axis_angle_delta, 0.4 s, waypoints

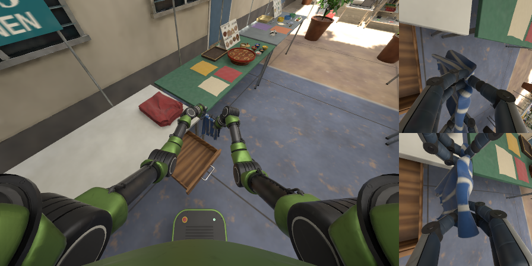R 733 -120 943, 67 9 -74, 66 -53 53, 0, tips 0 -9 146, 12 8 148, -12 8 147. L 799 -34 952, 44 -29 -85, 66 -53 53, 0, tips 0 11 142, 12 -2 145, -12 -6 146. Base. Head 0 55. Camera 108 -1 1702, 57 0 -82, 0 -100 0

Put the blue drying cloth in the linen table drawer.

right position: -0.1 0.0 -6.2; rotation: 0.18 0.90 -0.39 0.2; thumb: 0.0 3.5 -2.4; index: 0.0 -2.8 -1.6; middle: 0.0 -2.6 -1.4
left position: 0.1 0.2 -6.1; rotation: 0.29 -0.57 0.77 0.2; thumb: 0.0 -2.6 -1.5; index: 0.0 2.2 -1.4; middle: 0.0 2.4 -1.3
base: 0.0 0.0 0.0
head: 0.0 -0.2
